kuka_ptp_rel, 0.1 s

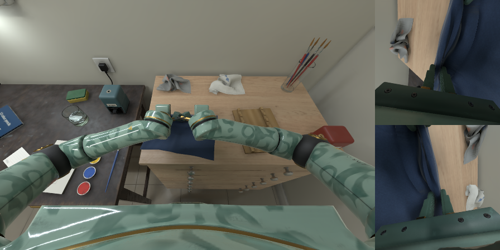R joints 51 21 -76 112 44 -112 24, 481 -48 855, 66 0 -75, 75 -1 66, 16. L joints 46 27 -70 115 40 -108 16, 486 85 853, 67 0 -75, -75 1 -67, 14. Torso joints 318. Base. Head 0 58. Camera 143 0 1339, 53 0 -85, 0 -100 0

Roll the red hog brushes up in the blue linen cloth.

R: PTP_REL {A1 -0.08, A2 0.10, A3 -0.31, A4 0.03, A5 -0.89, A6 0.25, A7 0.14}
R: GRIP(13.5)
L: PTP_REL {A1 -0.05, A2 0.00, A3 -0.08, A4 -0.17, A5 -0.34, A6 0.21, A7 -0.04}
L: GRIP(10.6)
